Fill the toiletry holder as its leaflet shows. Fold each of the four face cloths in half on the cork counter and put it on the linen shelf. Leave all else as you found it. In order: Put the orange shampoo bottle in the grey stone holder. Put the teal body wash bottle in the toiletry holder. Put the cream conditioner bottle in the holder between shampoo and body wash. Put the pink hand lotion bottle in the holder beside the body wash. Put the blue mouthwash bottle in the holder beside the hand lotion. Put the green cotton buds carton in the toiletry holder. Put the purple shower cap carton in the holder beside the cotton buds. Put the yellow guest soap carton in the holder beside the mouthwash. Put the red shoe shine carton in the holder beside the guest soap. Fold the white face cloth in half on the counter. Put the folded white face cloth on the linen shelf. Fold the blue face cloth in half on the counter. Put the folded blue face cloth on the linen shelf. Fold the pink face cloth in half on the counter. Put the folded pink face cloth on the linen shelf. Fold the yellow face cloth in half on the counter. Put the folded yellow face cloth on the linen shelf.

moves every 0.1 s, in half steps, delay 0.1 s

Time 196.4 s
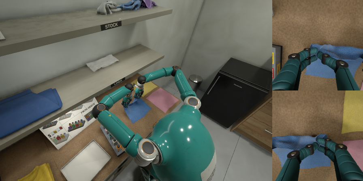C545 R512714448491599509571500570000t500494643i512507645m488506645e589646463 L488715424491599510571500570000t500506643i512493645m488493645e456646355

L497502503
hold
hold
R506496493 L506498493499500498500
R512494487497500497500 L512494489497500497500
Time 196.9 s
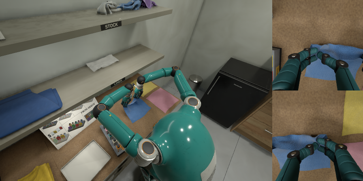C545 R512715449491599510571500570000t500494643i512507645m488506645e590646463 L488715425490599510571500570000t500506643i512493645m488493645e456646355

R520492481495502496500 L518492482495502494500
R525492478493502494500 L525492478493502494500
R528496475493502494500 L528496475493502494500
R529502473493502494500 L529500473495502494500
R529508471495500494500 L527508470495500494500
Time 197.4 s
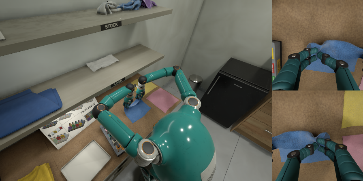C545 R518713443495600505572500569000t500494643i512507645m488506645e592645463 L494714419495600505572500569000t500506643i512493645m488493645e455646354

R529512471495500494500 L527512470493500494500
R529516471495500494500 L529516473
R529518473495500496500e510498501 L529518473495500496500
R526518474495500496500 L527520472495500496500
R526518476 L522520473497500497500
